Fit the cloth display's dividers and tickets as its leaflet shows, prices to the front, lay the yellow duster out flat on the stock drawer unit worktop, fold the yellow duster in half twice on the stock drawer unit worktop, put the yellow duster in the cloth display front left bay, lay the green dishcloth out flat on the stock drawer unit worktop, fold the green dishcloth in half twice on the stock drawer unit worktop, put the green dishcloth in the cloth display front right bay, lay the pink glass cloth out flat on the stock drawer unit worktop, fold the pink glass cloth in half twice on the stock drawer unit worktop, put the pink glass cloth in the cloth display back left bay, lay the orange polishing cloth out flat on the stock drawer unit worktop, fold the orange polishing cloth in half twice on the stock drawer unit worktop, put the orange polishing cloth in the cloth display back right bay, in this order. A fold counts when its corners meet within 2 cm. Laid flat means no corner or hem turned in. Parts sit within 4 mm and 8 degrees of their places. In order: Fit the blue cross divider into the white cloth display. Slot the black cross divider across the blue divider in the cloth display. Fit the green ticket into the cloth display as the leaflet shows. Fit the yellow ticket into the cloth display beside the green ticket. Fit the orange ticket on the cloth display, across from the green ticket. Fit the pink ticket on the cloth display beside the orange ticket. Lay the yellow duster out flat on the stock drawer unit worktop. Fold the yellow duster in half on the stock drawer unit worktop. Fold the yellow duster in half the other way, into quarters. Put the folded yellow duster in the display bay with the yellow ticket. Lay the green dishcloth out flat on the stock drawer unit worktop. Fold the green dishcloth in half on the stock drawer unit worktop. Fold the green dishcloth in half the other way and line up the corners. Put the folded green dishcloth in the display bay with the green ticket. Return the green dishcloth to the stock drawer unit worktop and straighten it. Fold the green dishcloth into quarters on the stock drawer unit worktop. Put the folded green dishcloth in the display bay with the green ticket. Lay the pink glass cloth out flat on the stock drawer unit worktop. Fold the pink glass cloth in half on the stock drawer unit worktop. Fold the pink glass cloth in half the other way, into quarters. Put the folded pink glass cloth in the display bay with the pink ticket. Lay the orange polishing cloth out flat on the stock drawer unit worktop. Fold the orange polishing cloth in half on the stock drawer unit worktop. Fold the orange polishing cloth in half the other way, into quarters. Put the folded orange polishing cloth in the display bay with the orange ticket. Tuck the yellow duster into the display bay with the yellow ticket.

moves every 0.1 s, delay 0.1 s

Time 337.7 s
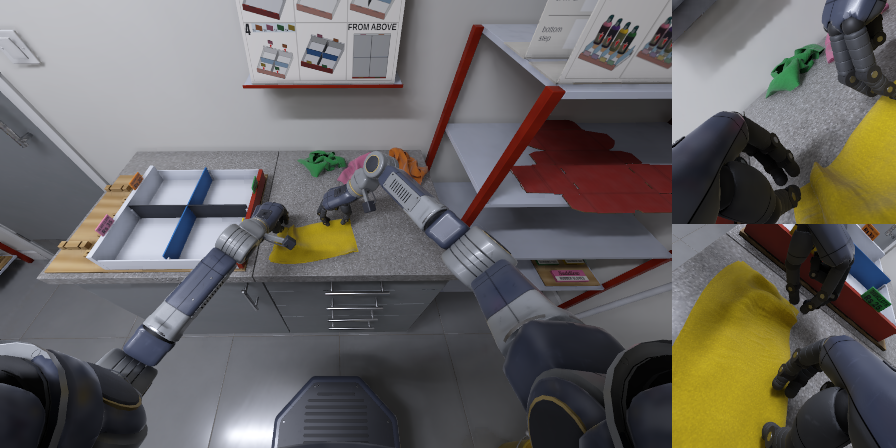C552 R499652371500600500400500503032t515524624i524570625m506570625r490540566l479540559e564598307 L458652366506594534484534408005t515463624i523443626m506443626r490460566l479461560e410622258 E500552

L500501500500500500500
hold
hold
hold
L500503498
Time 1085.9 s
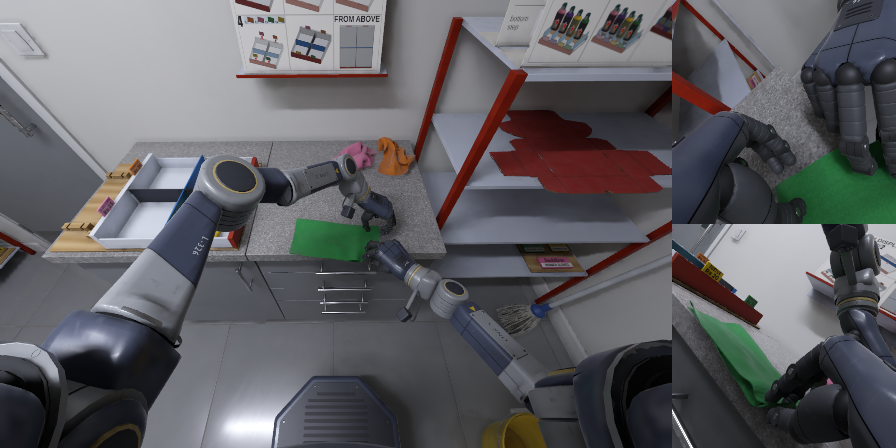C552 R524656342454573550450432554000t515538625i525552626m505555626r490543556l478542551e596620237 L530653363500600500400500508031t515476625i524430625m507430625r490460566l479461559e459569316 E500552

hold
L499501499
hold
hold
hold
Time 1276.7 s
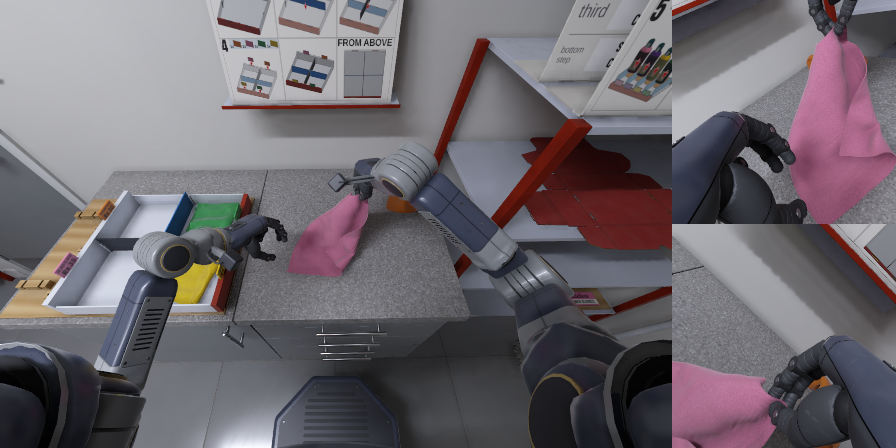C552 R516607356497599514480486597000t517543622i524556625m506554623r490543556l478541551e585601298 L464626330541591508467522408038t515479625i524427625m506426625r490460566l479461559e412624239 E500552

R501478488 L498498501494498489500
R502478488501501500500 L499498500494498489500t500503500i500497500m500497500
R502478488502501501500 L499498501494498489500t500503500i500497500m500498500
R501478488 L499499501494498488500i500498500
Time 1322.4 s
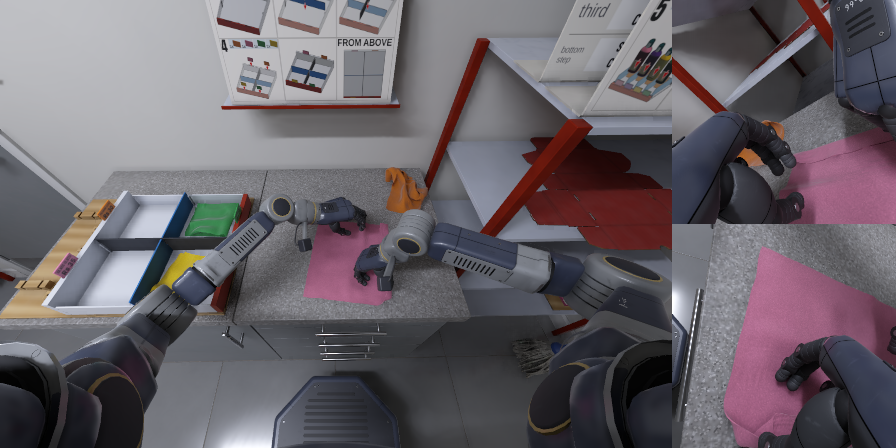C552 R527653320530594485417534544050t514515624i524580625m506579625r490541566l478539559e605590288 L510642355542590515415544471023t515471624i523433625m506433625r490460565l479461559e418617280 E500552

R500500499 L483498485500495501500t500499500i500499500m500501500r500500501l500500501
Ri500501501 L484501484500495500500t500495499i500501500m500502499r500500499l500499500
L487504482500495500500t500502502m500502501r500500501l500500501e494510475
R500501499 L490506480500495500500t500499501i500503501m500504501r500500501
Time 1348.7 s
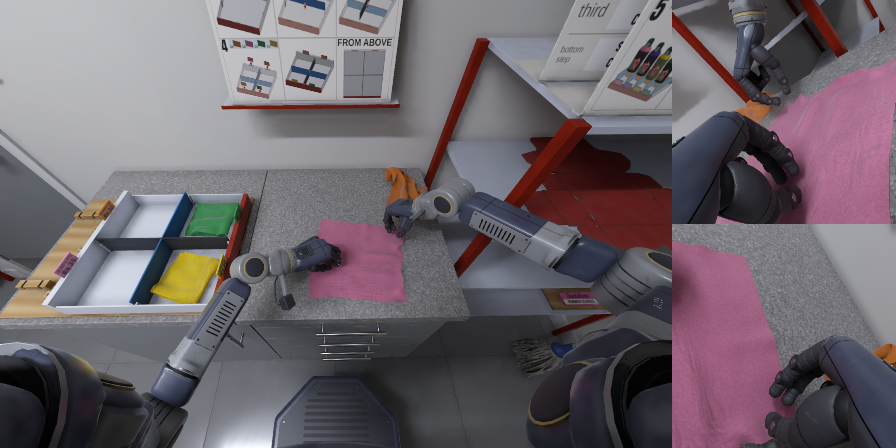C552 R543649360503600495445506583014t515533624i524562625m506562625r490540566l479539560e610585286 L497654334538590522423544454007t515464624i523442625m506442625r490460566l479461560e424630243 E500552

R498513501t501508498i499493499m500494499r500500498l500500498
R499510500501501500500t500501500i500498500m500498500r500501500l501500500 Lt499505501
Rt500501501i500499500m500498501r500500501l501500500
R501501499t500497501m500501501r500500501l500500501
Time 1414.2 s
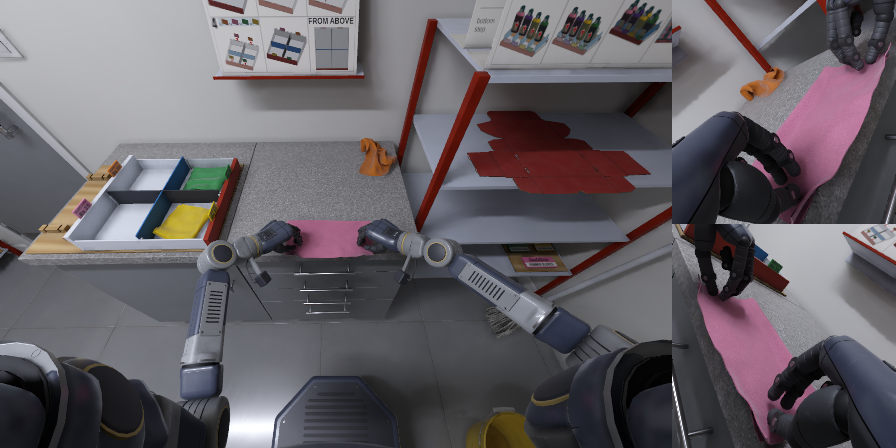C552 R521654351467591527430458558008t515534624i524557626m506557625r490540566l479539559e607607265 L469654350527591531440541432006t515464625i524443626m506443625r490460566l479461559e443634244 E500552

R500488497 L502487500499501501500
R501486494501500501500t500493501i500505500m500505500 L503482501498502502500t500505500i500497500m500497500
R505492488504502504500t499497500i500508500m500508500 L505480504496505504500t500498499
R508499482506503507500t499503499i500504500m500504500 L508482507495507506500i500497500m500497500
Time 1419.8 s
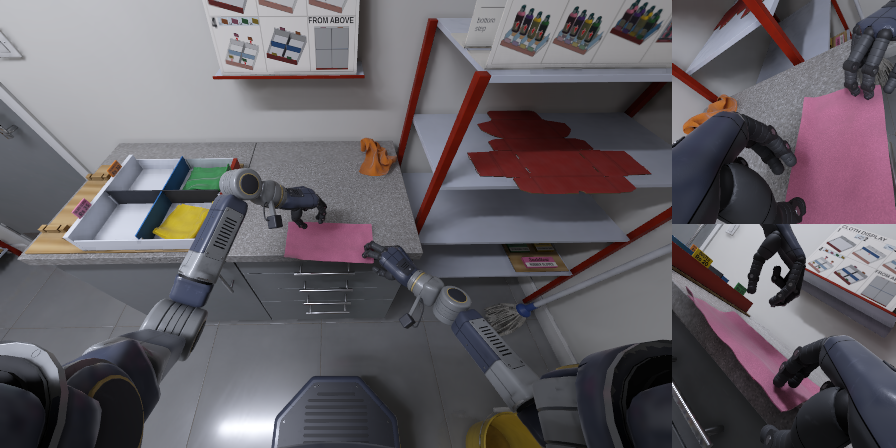C552 R526660340454573550450432554043t515520624i524573625m506582625r490540566l478539560e592622233 L482638359512599506413513453030t515476625i524431626m507431625r490460566l479461559e426620280 E500552

R497496500t500511500i500488500m500488500e502500503
R498496501t500504500i500495500m500495500e502500503
R498496501t500503500i500495500m500495500e501500503
R498497500t500503500i500495500m500495500e501500502
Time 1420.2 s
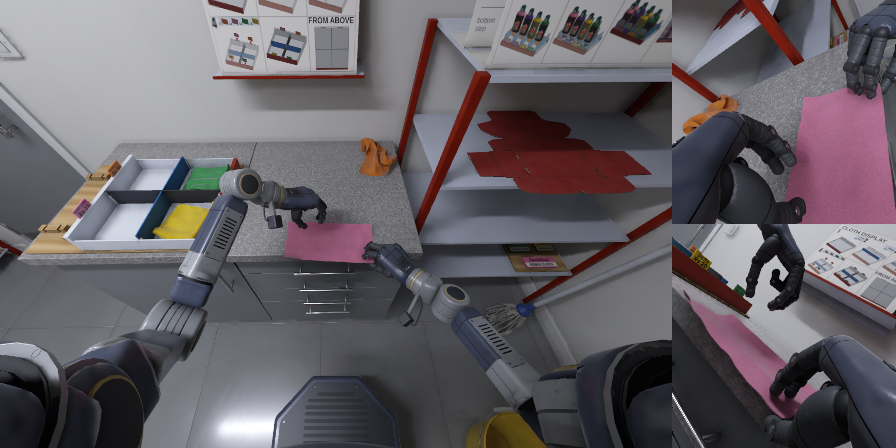C552 R525658340454573550450432554020t515530625i524562625m506569625r490540566l478539560e593622234 L482638359512599506413513453030t515476625i524431626m507431625r490460566l479461559e426620280 E500552

Rt500504500i500495500m500495500e500500502
R499499499t500505500i500495500m500495500
Rt500505500i500495500m500495500
Rt500505500i500494500m500495500
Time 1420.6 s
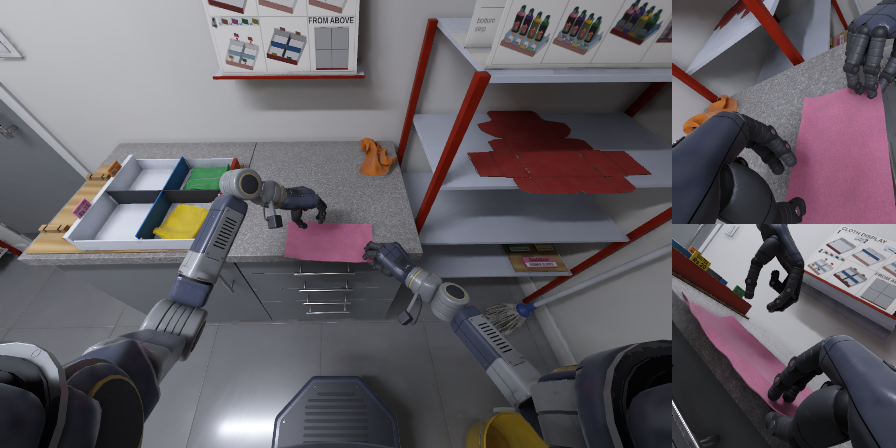C552 R524658341454573550450432554011t515534625i524557626m506564625r490540566l478539560e593622234 L482638359512599506413513453030t515476625i524431626m507431625r490460566l479461559e426620280 E500552

Rt500505500i500494500m500495500
Rt500505500i500494499m500495500
Rt500506500i499494499m500495500
Rt500508499m500494499
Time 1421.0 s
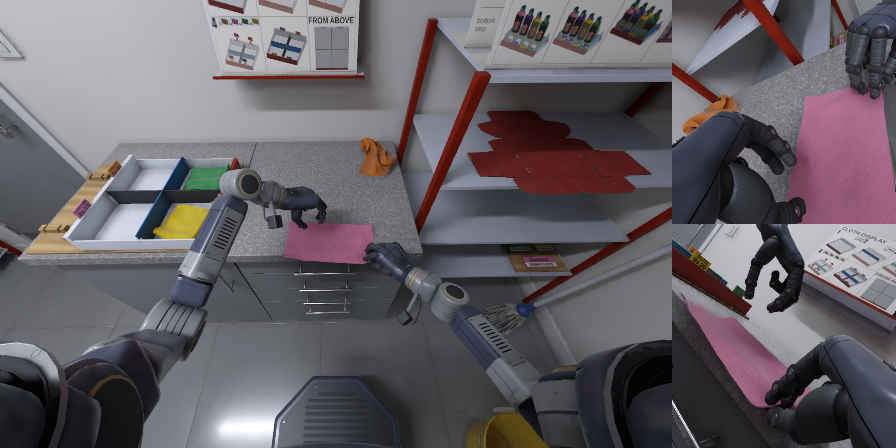C552 R524658341454573550450432554001t515539625i525551626m506557626r490540566l478539560e593622234 L482638359512599506413513453030t515476625i524431626m507431625r490460566l479461559e426620280 E500552

Rm500494500
Rt501503498i499498499m500493499
Rt501502499i499498500m500494500
Rt501505499m500497499
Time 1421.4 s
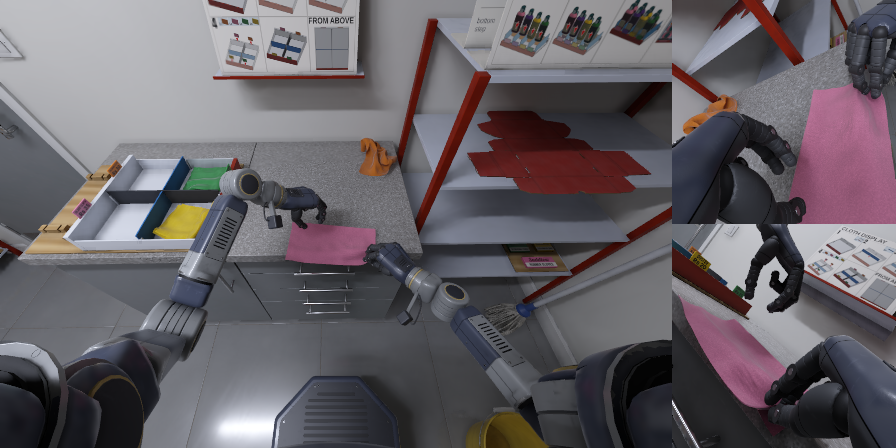C552 R524658341454573550450432554000t514539626i525551626m507552626r490540566l478539560e593622234 L482638359512599506413513453030t515476625i524431626m507431625r490460566l479461559e426620280 E500552

Rt501514496i498495498m499495497r500500499l501500499
Rt502523491i497491496m499491494r500500497l501500497
Rt503527489i496488495m498488493
Rr500500497l501500497 L502500499500502500500
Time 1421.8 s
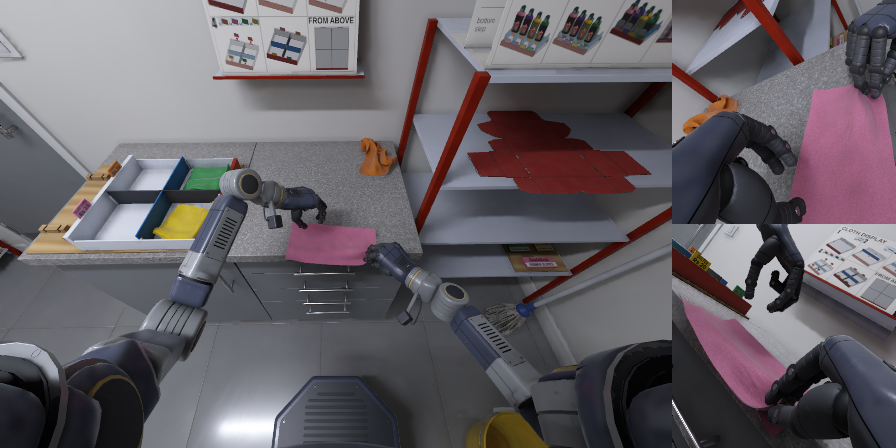C552 R524658341454573550450432554000t514541625i525551626m507552626r490540564l479539558e593622234 L482638359512599506413513453030t515476625i524431626m507431625r490460566l479461559e426620280 E500552

Rr500500497l501500497 L509501501500504501500
Rr500500497 L518502503500507502500i500499500m500499500
Rr500500497l500500498 L526503505499510503500
Rr500500497l500500498 L531504506499512503500t500501500
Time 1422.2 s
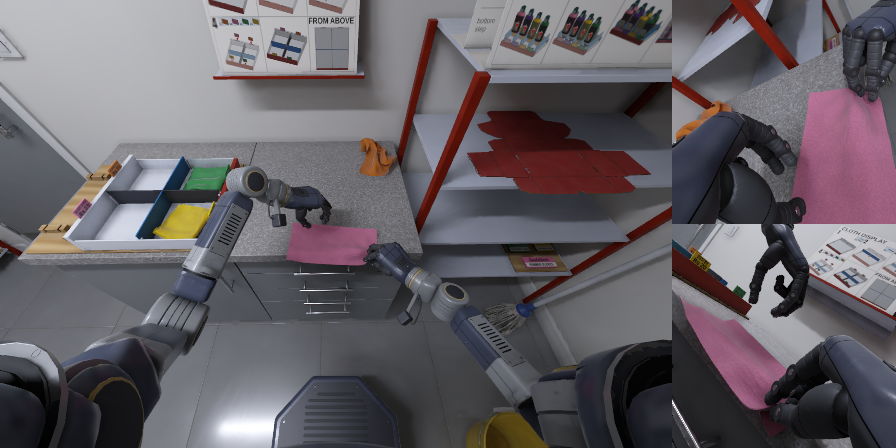C552 R524658341454573550450432554000t514542625i525551626m503551625r490540561l480539555e593622234 L487639360511599505410512458030t515476625i524431626m507431625r490460566l479461559e427618284 E500552

Rm502490494 L533503505499513503500
Rr500501498l500501498 L533503504499513502500
L532505504500512502500
L532507503500512502500
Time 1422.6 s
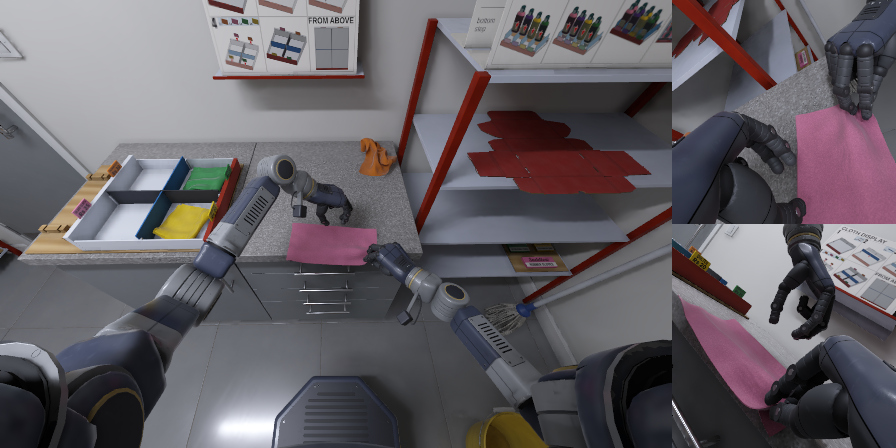C552 R524658341454573550450432554000t514542625i525551626m504551625r491540558l479539552e593622234 L500640362507600501403507476031t515476625i524430626m507430625r490460566l479461559e434611295 E500552

Rr499501499l500501499 L532507501500512502500
L532507501501511502500
Rr499501499 L531508502501511502500
Rr500501499l500501500 L528507502500510502500
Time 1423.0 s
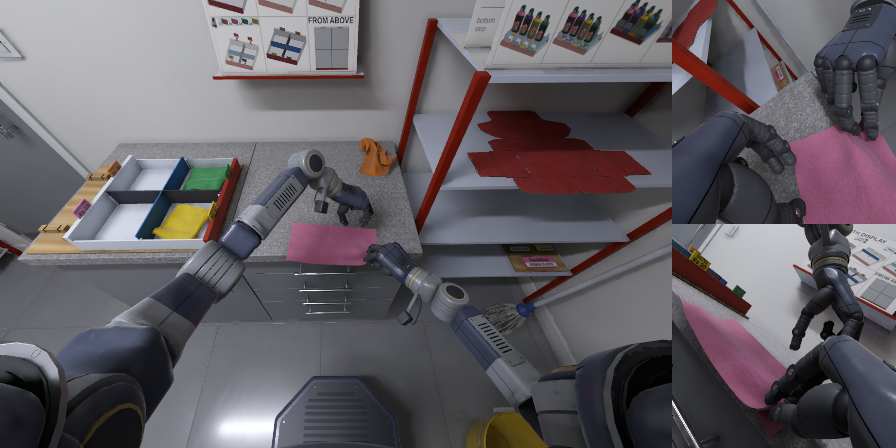C552 R524658340454573550450432554000t514542625i525551626m504551626r490541557l479541551e593622234 L515644364503600500400503494031t514477625i524430626m507430625r490460566l479461559e444604302 E500552

L521505501500508502500
Rr500501499 L513502500501505501500
L505500499
hold
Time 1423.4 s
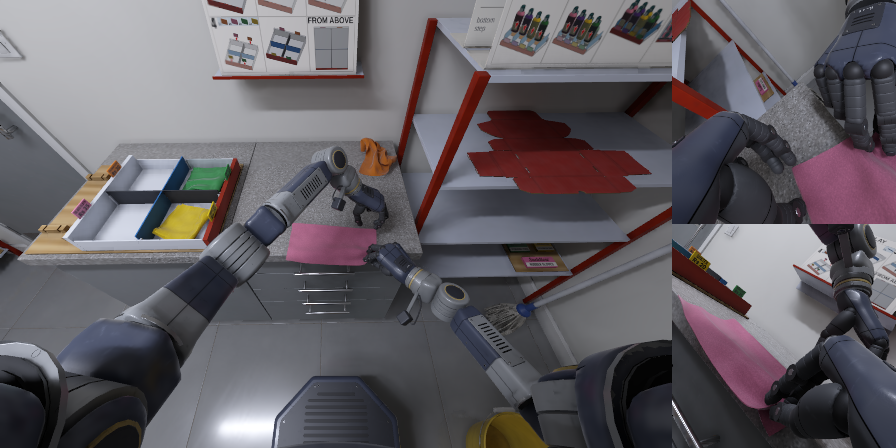C552 R524658340454573550450432554000t514542625i525551626m504552626r490542556l478542551e592622234 L525647365500600500400500507031t514477625i524430626m507430625r490460566l479461559e455597307 E500552

hold
hold
L499500499
hold
Rt503519492i497491496m501492495r500500501l500500501 L498500497
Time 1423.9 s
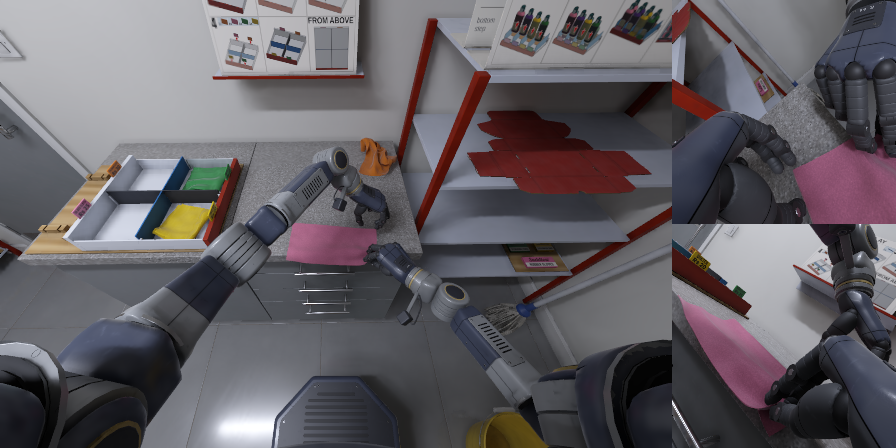C552 R524658340454573550450432554000t514542625i525551626m504551626r490543556l478542551e593622234 L525647365500600500400500506031t514477625i524430626m507430625r490460566l479461559e455597307 E500552

R500500498t502509496i498496498m501496497r500497503l500499503 L498500496t501499500
R501500497t501492499i500511501m502508499r500498506l500499505 L497501494
R502500497t501495500i499505500m501503500r500499508l501498507 L496502493
R502500497t500489500i499509499m501509500 L496503493e493503499
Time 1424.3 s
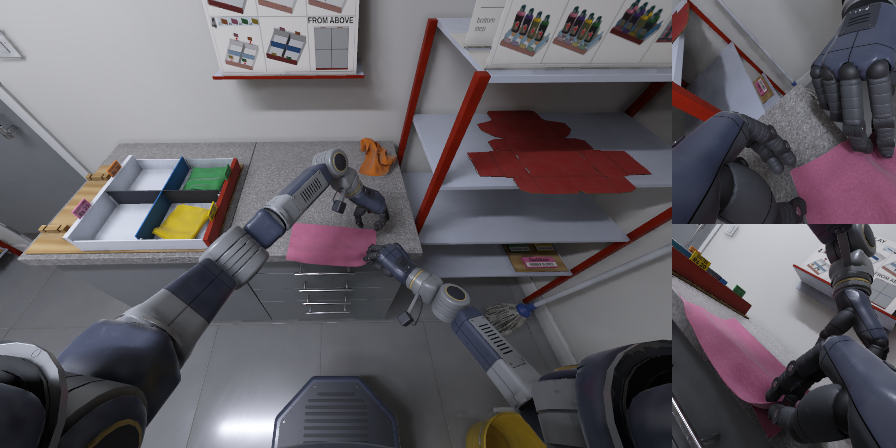C552 R525658340454573550450432554003t515539624i524557626m506556625r490540562l478540556e593622233 L524648363500600500400500506031t515476625i524430626m507430625r490460566l479461559e453599305 E500552

R502500497t500495500i499504499m500504500r500500504l501499503 L497503493
R503500497t500490500i500509500m500510500 L497504493
R503500497t500496500i500504500m500504500l500500501 L496505493
R503500498t500491500i500509500m500509500 L497505494
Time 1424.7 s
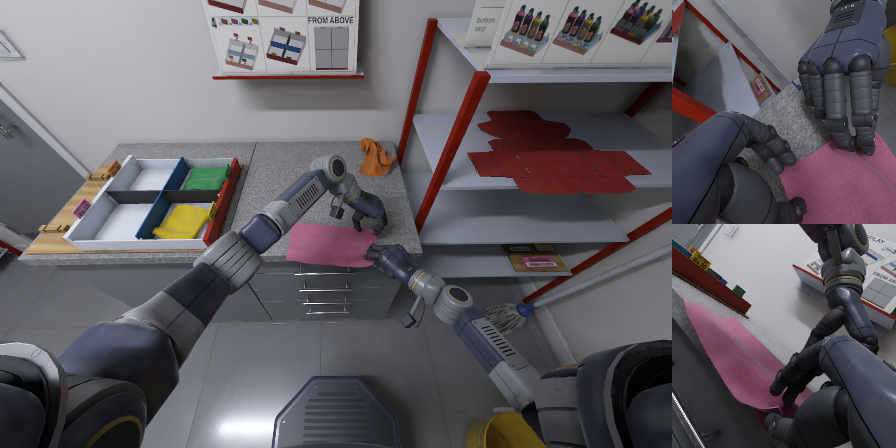C552 R526658339454573550450432554021t515529624i524565625m506565625r490540566l479539559e593622232 L523650360500600500400500506031t515476625i524430626m507430625r490460566l479461559e451602304 E500552

R503500498t500498500i500503500m500503500 L498505495
R502499499t500491500i500509500m500509500 L498506496
R501499500t500497500i500502500m500502500 L498506498
R501498500t500490500i500509500m500509500 L499506499
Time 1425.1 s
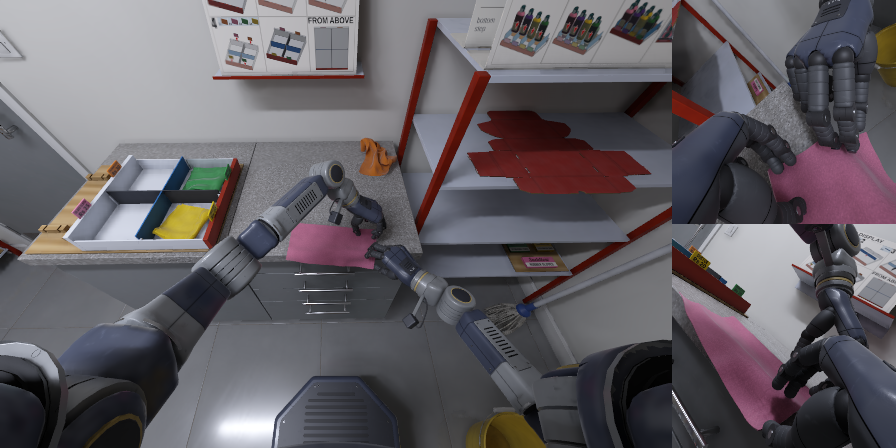C552 R527658339454573550450432554035t515522624i524572625m506572625r490540566l479539560e593621231 L522652359500600500400500506031t515476625i524430626m507430625r490460566l479461559e450603303 E500552

R501498499t500497500i500502500m500502500 L499507498
R500498499t500490500i500509500m500509500 L499506498
R500498499t500488500i500511500m500512500 L499504498
Rm500511500
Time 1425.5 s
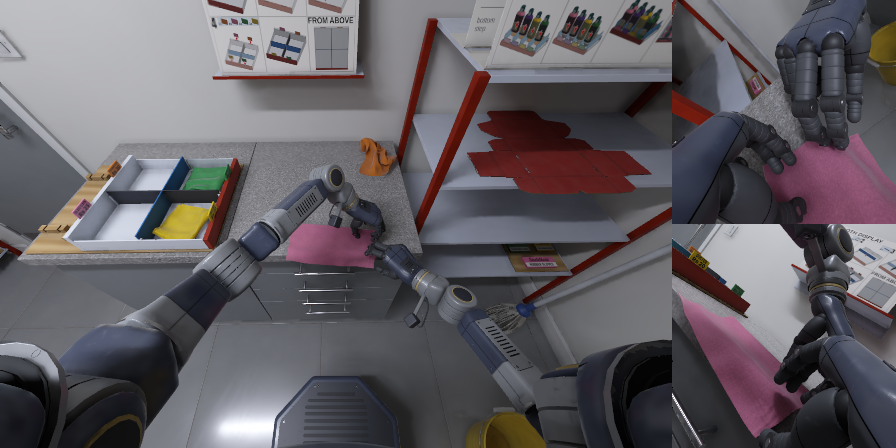C552 R528658339454573550450432554054t515512624i524581625m507582625r490540566l479539560e594621231 L522655359500600500400500506030t515476625i524430626m507430625r490460566l479461559e450604302 E500552

Ri500506500
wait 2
Li499500500
L499500499
L499501499
Li500501499
L499501499
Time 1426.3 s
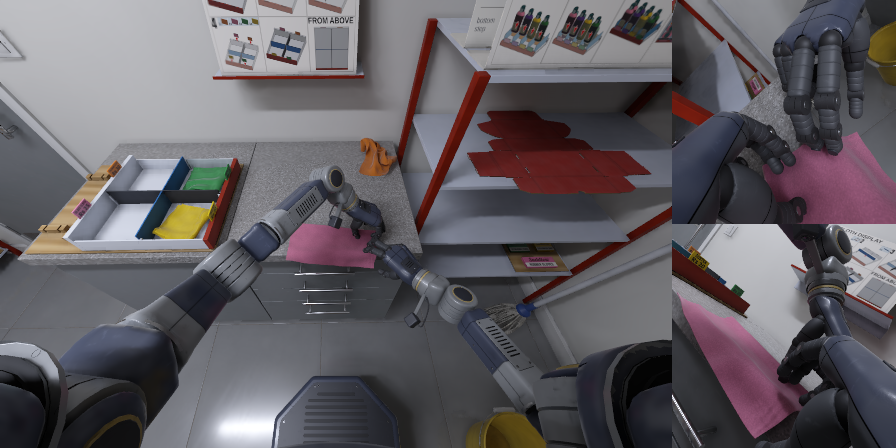C552 R528658339454573550450432554066t515507624i524587625m507587625r490540566l479539560e594621232 L522655359501600500400501506030t515476625i523431625m506430625r490460566l479461559e451604303 E500552

hold
L499501499
hold
L498501500i500500501
L498501502
L498501504t499501500
L497501505i501500500
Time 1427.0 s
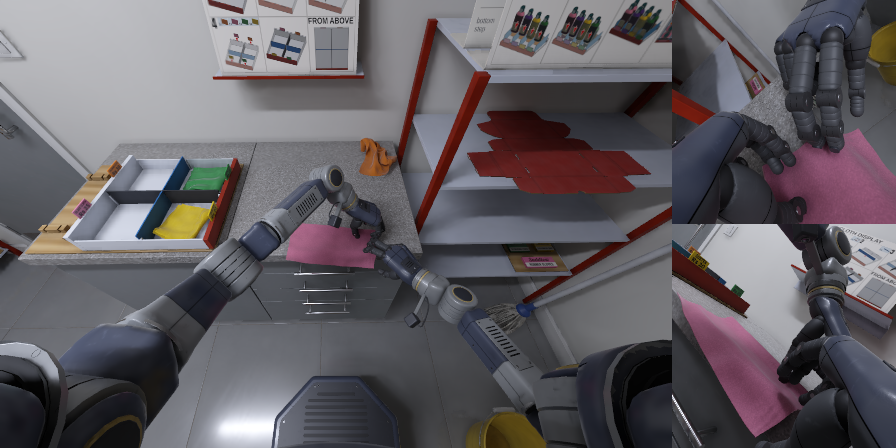C552 R528658339454573550450432554066t515507624i524587625m507587625r490540566l479539560e594621232 L522655360501600500400501506030t515476625i523431626m506430625r490460566l479461559e451603303 E500552

L497501506
L497501506m499500501
L497501505i500499500
L497501504
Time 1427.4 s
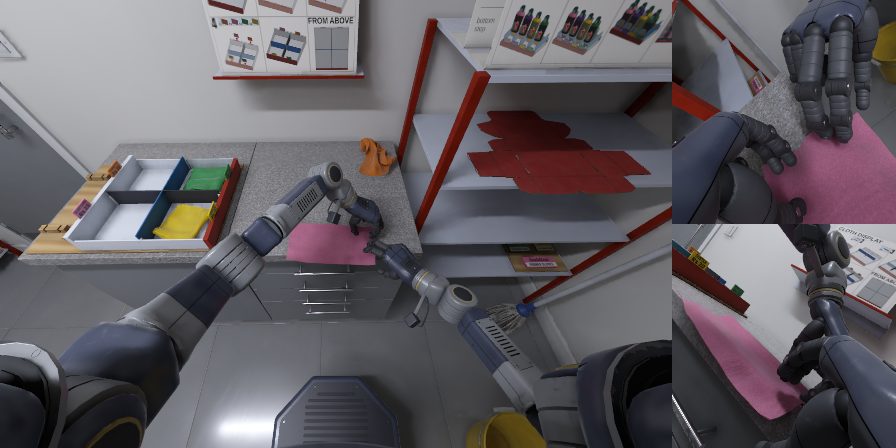C552 R528658339454573550450432554066t515507624i524587625m507587625r490540566l479539560e594621232 L521655363501600500400501506030t515476625i524431625m506431625r490460566l479461559e452602304 E500552

L497501504
L497501503i500499500
hold
L499501500
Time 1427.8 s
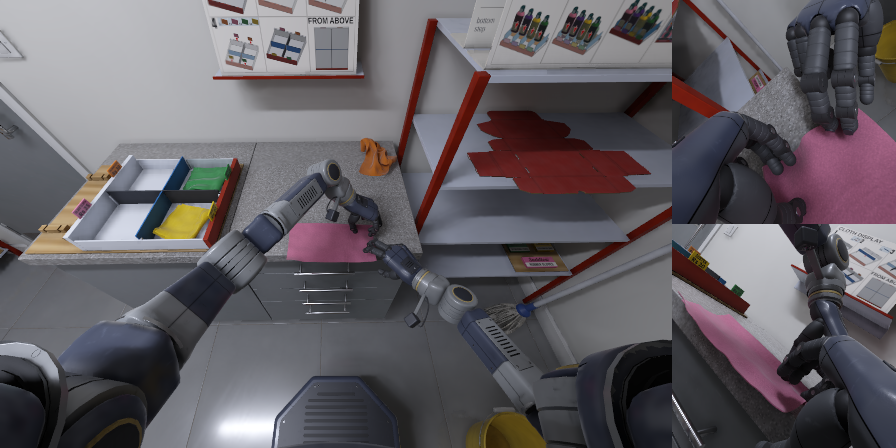C552 R528658339454573550450432554066t515507624i524587625m507587625r490540566l479539560e594621232 L521655364501600500400501506031t515476625i524430625m506431626r490460566l479461559e453600305 E500552

hold
Lm501499500
Li499500501
hold
L498498499
L498494499
L500490499499500500500
